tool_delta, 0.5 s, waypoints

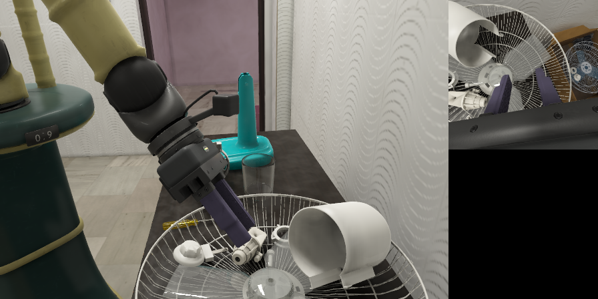R 8 255 327, 56 76 -33, -17 -29 -94, 38. Camera 1181, -2 41 91, 100 6 0

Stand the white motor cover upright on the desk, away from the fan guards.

R546478523501532424500
